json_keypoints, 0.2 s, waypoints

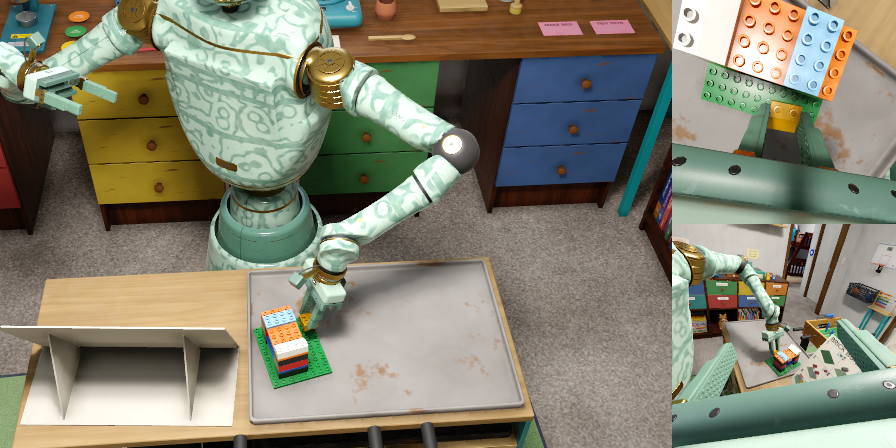R 416 -114 475, -7 99 -11, 91 11 39, 110. L 398 355 71, 26 -19 -95, -60 -80 -1, 30. Base. Camera 1379 903 1490, -63 -31 -71, -47 88 2
{"right": {"points": [424.0, -232.7, 488.0, 356.4, -120.8, 449.0, 475.0, -106.7, 500.3]}, "left": {"points": [366.0, 377.6, 185.0, 382.5, 335.2, 71.2, 413.0, 375.3, 71.8]}, "base": [0.0, 0.0, 0.000]}

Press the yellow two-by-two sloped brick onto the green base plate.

{"right": {"points": [424.5, -232.8, 488.7, 357.3, -120.7, 449.3, 475.9, -107.0, 500.7]}, "left": {"points": [366.8, 379.3, 162.7, 388.9, 346.2, 49.0, 402.8, 361.2, 49.2]}, "base": [0.1, -0.1, -0.001]}
